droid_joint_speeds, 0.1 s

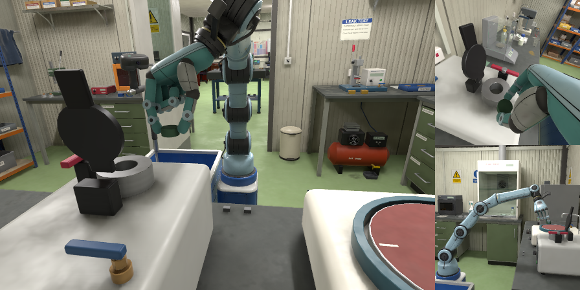R joints 84 34 -3 46 141 -86 -81, 197 -805 305, 1 -37 -93, -100 -1 0, 17, tips 18 32 148, 19 78 149, 8 54 75, -12 51 67, -26 50 61. Camera 370 -1249 434, -17 92 -35, 99 17 -4

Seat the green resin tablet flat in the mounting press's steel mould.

[0.00, 0.00, 0.00, 0.00, 0.00, 0.00, 0.00, 0.99, 0.000, 0.000, 0.000, 0.000, 0.000, 0.000, 0.000, 0.000, 0.000, 0.000, 0.000, 0.000, 0.000, 0.000, 0.000]
